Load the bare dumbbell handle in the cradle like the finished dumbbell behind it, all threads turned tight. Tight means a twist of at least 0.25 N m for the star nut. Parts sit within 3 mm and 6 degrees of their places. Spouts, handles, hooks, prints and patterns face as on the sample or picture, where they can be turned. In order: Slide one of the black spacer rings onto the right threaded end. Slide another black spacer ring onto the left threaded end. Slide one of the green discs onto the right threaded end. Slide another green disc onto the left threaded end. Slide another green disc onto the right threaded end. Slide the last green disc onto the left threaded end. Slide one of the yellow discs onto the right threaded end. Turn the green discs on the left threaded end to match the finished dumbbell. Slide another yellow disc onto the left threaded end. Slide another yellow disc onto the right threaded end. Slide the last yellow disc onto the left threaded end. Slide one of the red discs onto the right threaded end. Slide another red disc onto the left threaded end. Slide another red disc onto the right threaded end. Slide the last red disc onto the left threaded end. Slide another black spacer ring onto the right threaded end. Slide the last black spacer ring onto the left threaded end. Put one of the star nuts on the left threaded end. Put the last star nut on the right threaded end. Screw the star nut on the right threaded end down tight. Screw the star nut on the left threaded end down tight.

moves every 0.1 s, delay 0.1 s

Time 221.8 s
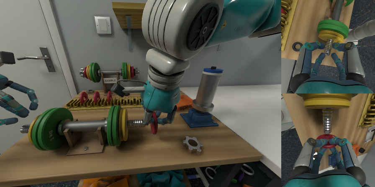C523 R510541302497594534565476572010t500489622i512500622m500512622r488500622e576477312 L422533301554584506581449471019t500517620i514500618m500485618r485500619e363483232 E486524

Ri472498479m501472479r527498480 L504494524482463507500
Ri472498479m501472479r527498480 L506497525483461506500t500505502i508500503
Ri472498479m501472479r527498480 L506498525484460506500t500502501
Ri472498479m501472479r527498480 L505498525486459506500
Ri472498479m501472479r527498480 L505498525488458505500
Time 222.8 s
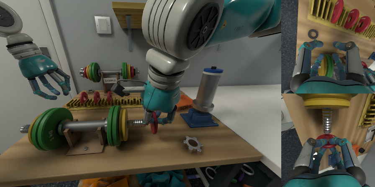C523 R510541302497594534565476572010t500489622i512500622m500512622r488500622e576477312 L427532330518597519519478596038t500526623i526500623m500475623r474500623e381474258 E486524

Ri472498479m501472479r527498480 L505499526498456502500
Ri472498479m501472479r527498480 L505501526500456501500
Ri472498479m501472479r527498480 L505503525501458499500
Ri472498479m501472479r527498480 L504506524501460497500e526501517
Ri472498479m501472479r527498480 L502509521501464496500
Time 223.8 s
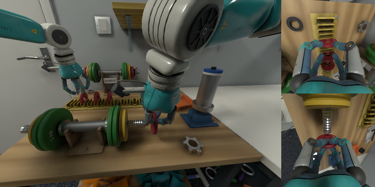C523 R510541302497594534565476572010t500489622i512500622m500512622r488500622e576477312 L428539350497597525424482562038t500526623i526500623m500475623r474500623e401476271 E486524

Ri472497479m501472479r527497480
Ri472497479m501472479r527497480
Ri472497479m501472479r527497480
Ri472497479m501472479r527497480
Ri472497479m501472479r527497481
Ri472497479m501472479r527497481
Ri472497479m501472479r527497481
Ri472497479m501472479r527497481 L500499499
R498498499i472497479m501472479r527497481 L500501500
R496499499i472497479m501472479r527497481 L500503500501500499500
R496499499i472497479m501472479r527497481 L500504500
R496499499500500499500i472497479m502472479r527497481 L500504501
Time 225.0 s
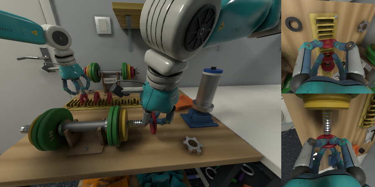C523 R509542302497594534565476572010t500489622i512500622m500512622r488500622e575477312 L428540350498597526424482562038t500526623i526500623m500475623r474500623e400477271 E486524

R497498499i472497479m502472479r527497481 L501504501
R497498499i472497479m502472479r527497481 L500504500
R497498499i472497479m502472479r527497481 L500503500
R497498499i472497479m502472479r527497481 L500503501
R497499499500500499500i472497479m502472479r527497481 L500504501
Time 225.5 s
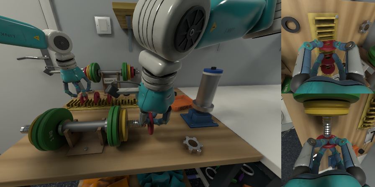C523 R507542302498594534565475572010t500489622i512500622m500512622r488500622e573477312 L428543351498597526424482562038t500526623i526500623m500475623r474500623e402479271 E486524

R497499498i472497479m502472479r527497481 L500504500
R496498498i472497479m502472479r527497481 L500504500
R495498499501500500500i472497479m502472479r527497481 L501502500
R495498499i472497479m502472479r527497481 L501500500
R494498498i472497479m502472479r527497481
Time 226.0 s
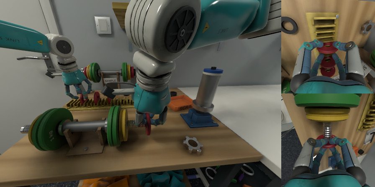C523 R505542302499594534565474572010t500489622i512500622m500512622r488500622e570478312 L428546352498597526424482562038t500526623i526500623m500475623r474500623e403481272 E486524

R494498498i472497479m502472479r527497481 L500499499500499500500
R494498498i472497479m502472479r527497481
R495498499i472497479m502472479r527497481
R495498499i472497479m502472479r527497481 L500498499
R494498498i472497479m502472479r527497481
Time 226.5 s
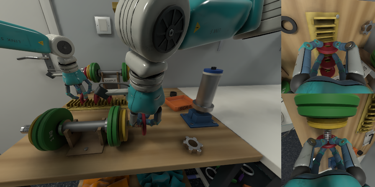C523 R502542302499594535565474572010t500489621i512500622m500512622r488500622e566478312 L428546352498597526423482562038t500526623i526500623m500475623r474500623e403481272 E486524

R494498498i472497479m502472479r527497481
R495498499i472497479m502472479r527497481
R497498499i472497479m502472479r527497481
Ri472497479m502472479r526497481
Ri472497479m502472479r526497481
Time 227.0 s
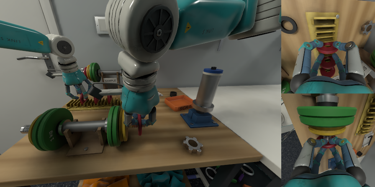C523 R499542301499594535565474572010t500489621i512500622m500512622r488500622e564478312 L428546352498597526423482562038t500526623i526500623m500475623r474500623e403481272 E486524

R500498499i472497479m502472479r526497481
Ri472497479m502472479r526497481
R500499499t500510494i484498491m501485491r515498492 Lt500492500i491500499m500507500r508500500
R499499499t500499500i499500500m500499500r501500500 Lt500488500i487500500m500511500r511500500
Rt500499500i501500500m500501500r499500500 Lt500488500m500511500r512500500
R499499499t500498500i503500500m500503500r497500500 Lt500496500i494500500m500507500r507500500
Rt500497499i504500499m500503499r497500499 Lt500493497i490500495m500510496r510500496
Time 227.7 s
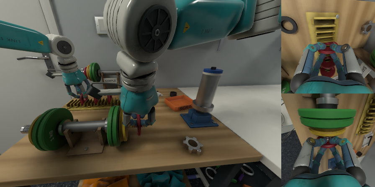C523 R499542301499594535565474572015t500486622i514500622m500514622r486500622e564478312 L428546352498597526423482562017t500514623i515500624m500484623r484500623e403481272 E486524

Rt500492500i509500500m500509500r491500500 Lt500486492i480500488m500520489r520500488
R501495498t500480500i520500500m500519500r480500500 Lt500478486i470500479m500528480r529500479
R502489495t500483501i517500501m500517501r483500501 Lt500479486i471500479m500528479r528500479
R505485495499499504500t500489501i511500501m500512501 Lm500527480
R508487497496497510500i505500501m500505501r496500501 Lt500481487
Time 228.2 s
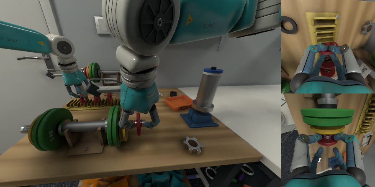C523 R499538300497594534565476572051t500468623i531500623m500531623r469500623e566477313 L428546352498597526423482562010t500511622i512500622m500488622r488500622e403481272 E486524

R513492500493495517500
R518499503491494523500
R520504505490493527500e582514480
R521506505490492529500e581513469
R517511505492493524500e561511470
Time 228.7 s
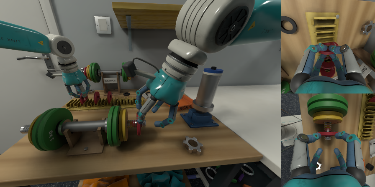C523 R508539301453587515557517580053t500467623i533500623m500533623r468500623e603482304 L428546352498597526423482562010t500511622i512500622m500488622r488500622e403481272 E486524

R510521506495496516500
R501526506498498508500
R493524504499499503500
R486516501
R482506499
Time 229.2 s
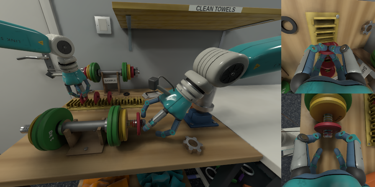C523 R507550304440580508550529582053t500467623i533500623m500533623r468500623e609490299 L428546352498597526423482562010t500511622i512500622m500488622r488500622e403481272 E486524

R481500497
R483498497
R488498498
hold
hold
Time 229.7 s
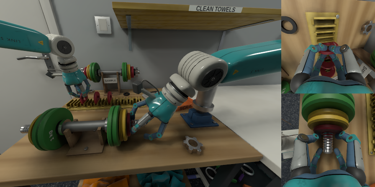C523 R499551303440580509550529582052t500468623i532500623m500533623r468500623e602494302 L428546352498597526423482562010t500511622i512500622m500488622r488500622e403481272 E486524

hold
Rt500504500i495500500m500495500r506500500 L500491499
L500483498500502500500
Rt500504500m500495500 L501475492500509502500m500528479r527500480
Rt500501500i499500500m500498500r502500499 L501471485500518505500
Rt500509497i487500495m500486495r514500494 L501472479500529508500
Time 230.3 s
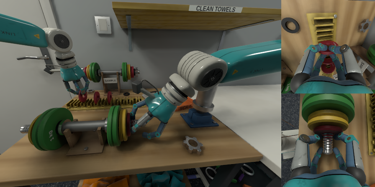C523 R499550303440580508550529582044t500472623i527500623m500528623r473500623e602494302 L428538349498597526430480569010t500511622i512500622m500488622r488500622e398475270 E486524

Rt500502500i498500500m500498500r501500500 L502477474499537510500
Rt500506498i491500497m500490497r510500497 L501483475498541511500
Rt500506498i490500497m500491497r509500497 L498488478498541511500
Rt500505498i491500497m500492497r509500497 L497490481497542510500
R501497499t500504499i494500498m500496499r504500499 L496492481495543509500
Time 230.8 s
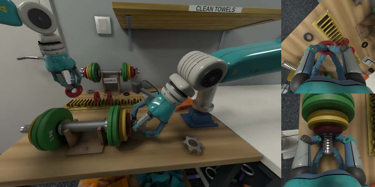C523 R499551303440580509550529582027t500477621i520500621m500517620r484500619e602494302 L428529337498597525497475597010t500511622i512500622m500488622r488500622e389468264 E486524

R506493498t500500501i500500501m500504502r496500502 L494495481494543509500
R510485498r495500503 L493497481494542508500
R509469497501501500500m500505502r495500503 L491498481493543507500
R503457500502502498500t500501499i499500499m500504501r497500501e502470506 L490499480492543505500
R490464514504503495500t500498501i505500501m500507502r494500501 L488501481492543504500
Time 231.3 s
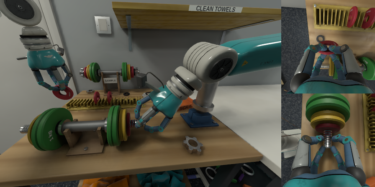C523 R502541303441580510551528581029t500477622i520500622m500519621r480500622e605485303 L424528327499599513572491569010t500511622i512500622m500488622r488500622e384467260 E486524

R476477529506504491500t500497501 L487503481491543503500
R473488530507503489500r495500501 L489503485492535501500
R485495515 L495501492496517500500
hold
L502497499
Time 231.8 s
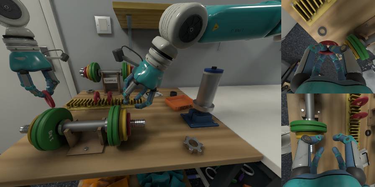C523 R494533314452586519557514581038t500474623i525500623m500525623r475500623e591480309 L420530320501600501598499520010t500511622i512500622m500488622r488500622e382467258 E486524

hold
hold
hold
R497498502501500499500 L499498497499504500500
R492498506502501497500 L497499494498509499500
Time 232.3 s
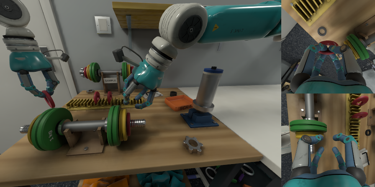C523 R494533314452586520558514581038t500474623i525500623m500526623r475500623e590480309 L420530320500600501598499520010t500511622i512500622m500488622r488500622e381467258 E486524

R484498512503502494500 L494501490496515497500
R477499519504503491500 L492502486494521497500i473500480m501528478
R470499525506504488500 L491503484493525497500
R465498530508505486500 L491503484493527496500
R462498532508505486500 L491503484493527496500
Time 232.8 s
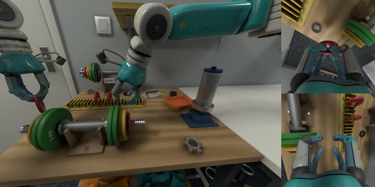C523 R482533325468590529563497578038t500474623i525500623m500526623r475500623e567476313 L416532313504599490598494483010t500511622i512500622m500488622r488500622e379470255 E486524

R462499532508505486500 L491503484493527496500
R466500531507505487500 L493504483493525496500
R471503529506504489500 L494506482494522497500
R479507527505503492500 L498510481495516498500
R488510524503502495500 L501512482497510499500
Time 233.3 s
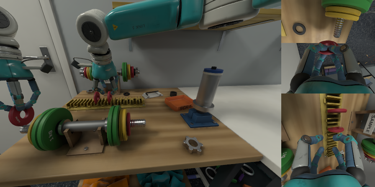C523 R464535343493591542565472571038t500474623i525500623m500526623r475500623e536475305 L412536304503597476580483443010t500511622i512500622m500488622r488500622e377472253 E486524

R495509517 L503511485499505500500
R499507510501500500500 L503507489
R501503505 L502503493
Li473501480m501528478r527501480
Li473501480m501528478r527501480
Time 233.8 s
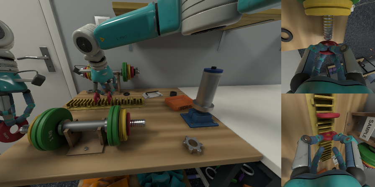C523 R462539350497590543565469569038t500474623i525500623m500526623r475500623e531477303 L413541298502597474576482438010t500511622i512500622m500488622r488500622e375474251 E486524

Li473501480m501528478r527501480
Li473501480m501528477r527501480
Li473501480m501528477r527501480
Li473501480m501528477r527501480
Li473501480m501528477r527501480
Li473501480m501528477r527501480
Li473501480m501528477r527501480
L501498499i473501480m501528477r527501480
R500500500 L503498499i473501480m501528477r527501480
R499502502 L504498500i473501480m501528477r527501480
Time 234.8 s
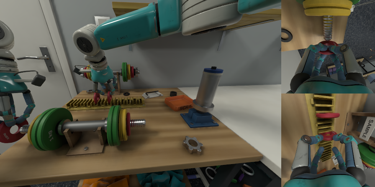C523 R462539350496590544565469569038t500474623i525500623m500526623r475500623e531478303 L413541298502597474576482438010t500511622i512500622m500488622r488500622e375474252 E486524

R499504502 L504498500500501500500i473501480m502528477r527501480
R499504502 L504499499i473501480m502528477r527501480
R500503502 L503499499i473501480m502529477r527501480
R500503502 L503498499500500501500i473501480m502529477r527501480
R500504501 L503498499i473501480m502529477r527501480
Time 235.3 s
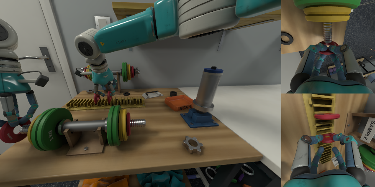C523 R461542352497590544565469569038t500474623i525500623m500526623r475500623e529480301 L415541298501597474576482437010t500511622i512500622m500488622r488500622e376474253 E486524

R500504501 L503498499i473501480m502529477r527501480
R500503502 L503498499i473501480m502529477r527501480
R500503501 L504498500i473501480m502529477r527501480
R500503501 L505498500i473501480m502529477r527501480
R500503502 L505498499i473501480m502529477r527501480
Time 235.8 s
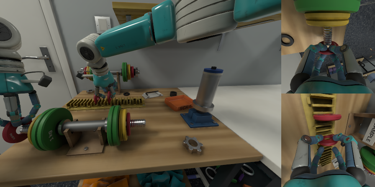C523 R461545353496590544565469569038t500474623i525500623m500526623r475500623e528481300 L417541298501597474576482437010t500511622i512500622m500488622r488500622e377475254 E486524

L505498499t501481488i473501481m502529477r527501480
L505498500i473501481m502529477r527501480
L506498500i473501481m502529477r527501480
L506498499i473501480m502529477r527501480
L506498499i473501480m502529477r527501480
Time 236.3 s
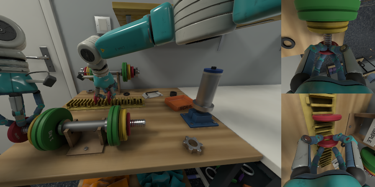C523 R461545353496590544565469569038t500474623i525500623m500526623r475500623e527482300 L420541298501597474576482437010t500511622i512500622m500488622r488500622e378475255 E486524

L506498500i473501480m502529477r527501480
L506498500i473501480m502529477r527501480
L506498500i473501481m502529477r527501481
L505498499i473501481m502529477r527501481
L505498499i473501481m502529477r527501481
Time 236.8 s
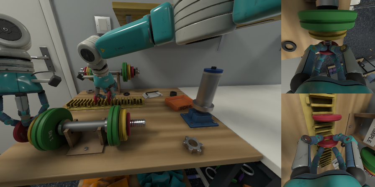C523 R461545353496590544565469569038t500474623i525500623m500526623r475500623e527482300 L423541299501597474576482437010t500511622i512500622m500488622r488500622e379475256 E486524

Li473501481m502529477r527501480
Li473501481m502529477r527501480
Lt501481487i473501481m502529477r527501480
Lt501481487i473501481m502529477r527501480
Rt500504500i496500500m500496500r504500500 Lt500485491i479501487m502523484r521501486
Rt500512500i488500500m500488500r512500500 L501499499t500495497i492500496m501509495r508500496
Rt500512500i488500500r512500500 Lt500501500i501500500m500499500r499500500
Rt500511500i488500500m500488500r512500500 L502499499t500502500i502500500m500498500r498500500
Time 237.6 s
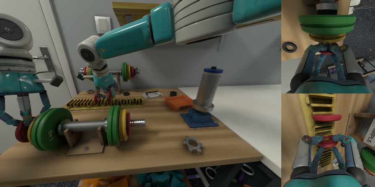C523 R461545353496590544565469569026t500481624i520500624m500520624r480500624e527482300 L424541299501597474576483437011t500512622i512500622m500487622r487500622e380475257 E486524

Rt500507497i490500496m500490496r510500496 Lt500503500i503500500m500497500r497500500
Rt500513492i480500488m500480488r520500488 Lt500504500i504500500m500496500r496500500
Rt500520486i472500478m500472479r529500478 L500497500t500514500i514500500m500486500r486500500
Rt500519488i474500481m500475482r526500481 L499491501t500519501i520500501m500481501r481500501
Rt500519487i473500479m500473480r527500479 L498486502501500499500t500515501i516500501m500485501r485500501
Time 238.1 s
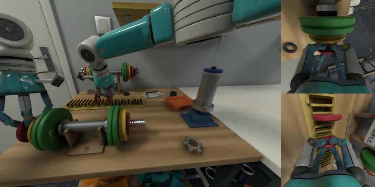C523 R461546353497590544565469569011t500488622i512500622m500512622r488500622e527482300 L424541299501597474576482437029t500522622i520500622m500479622r479500622e380475257 E486524

Ri472500479m500472479r528500479 L495485501503499493500t500507501i511500501m500492501r492500501
Rt500519487 L491488499506498487500i504500500
L485496495510497480500i501500500
L482503493513497474500e467509454
L481505492513496471500i499500500
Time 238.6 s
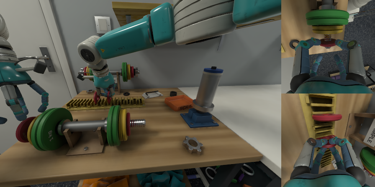C523 R461545353497590544565469569010t500489622i512500622m500512622r488500622e527482300 L419536299525596486572472437051t500532624i533500623m500468623r468500623e368476242 E486524

L482507492513496472500
L486516494510497480500
L493525497506498489500
L503526499503499495500
L510522500
